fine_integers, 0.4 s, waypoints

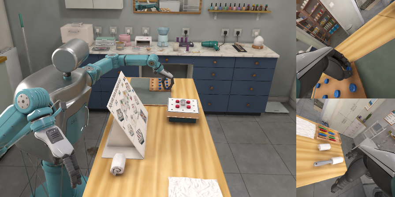R 465 -553 1073, 0 0 -100, 87 -50 0, 96, tips 15 -12 123, 21 106 124, 4 106 125. L 540 595 861, 0 0 -100, -90 -43 0, 14, tips 15 -32 124, 24 -60 126, 6 -61 126. Base. Camera 836 -1047 1588, -23 87 -44, 97 26 1
46538,-55271,107253,27211,15690,-5,9600,1503,-1201,12308,2121,10563,12425,404,10632,12533,53966,59479,86073,26491,-16808,-24,1356,1530,-3198,12436,2382,-6027,12572,640,-6083,12563,0,0,0

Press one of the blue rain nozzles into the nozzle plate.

46566,-55245,107177,27219,15772,27,9600,1500,-1198,12309,2123,10560,12426,403,10630,12534,53940,59485,86018,26487,-16797,-31,0,1627,-3882,12275,2331,-5525,12439,571,-5652,12429,-20,26,5
